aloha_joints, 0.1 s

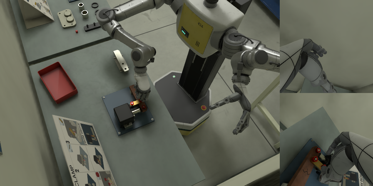R joints 69 35 -71 125 45 -67 22, 539 81 127, 31 -7 -95, 21 98 -1, 22, tips 15 23 122, 17 76 123, 7 47 80, -11 43 72. L joints 91 122 -56 136 -112 91 -23, 448 479 442, 89 2 -45, 10 -98 15, 104, tips 9 10 133, 25 -112 135, 6 -113 135, -11 -113 131. Torso joints 716. Base. Camera 934 567 1282, -31 -38 -87, -80 60 3
[1.582, 2.122, -0.974, 2.377, -1.960, 1.582, -0.403, 1.00, 0.009, 0.010, 0.133, 0.025, -0.112, 0.135, 0.006, -0.113, 0.135, -0.011, -0.113, 0.131, 1.213, 0.603, -1.242, 2.176, 0.793, -1.168, 0.389, 0.21, 0.015, 0.023, 0.122, 0.017, 0.076, 0.123, 0.007, 0.047, 0.080, -0.011, 0.043, 0.072, 0.716, 0.000, 0.000, 0.000]

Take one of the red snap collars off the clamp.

[1.582, 2.122, -0.974, 2.377, -1.960, 1.582, -0.403, 1.00, 0.009, 0.010, 0.133, 0.025, -0.112, 0.135, 0.006, -0.113, 0.135, -0.011, -0.113, 0.131, 1.199, 0.587, -1.255, 2.169, 0.765, -1.167, 0.395, 0.18, 0.015, 0.026, 0.122, 0.017, 0.075, 0.124, 0.006, 0.047, 0.081, -0.010, 0.043, 0.072, 0.716, 0.000, 0.000, 0.000]
